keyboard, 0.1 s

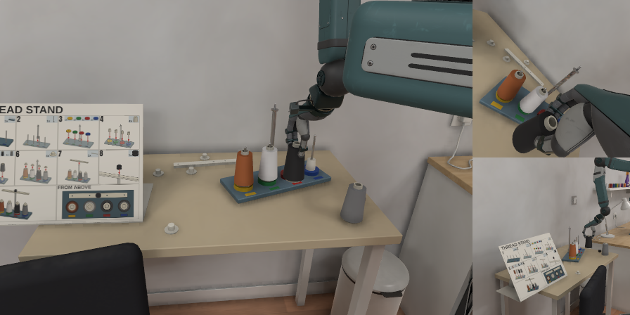R 169 356 790, 0 100 0, -23 0 97, 36, tips 16 21 124, 24 72 125, 6 72 125. Base. Camera 1309, 1 44 90, 100 -3 0

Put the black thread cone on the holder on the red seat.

> d1 r15 w17 e1 x15 index 0 -1 0
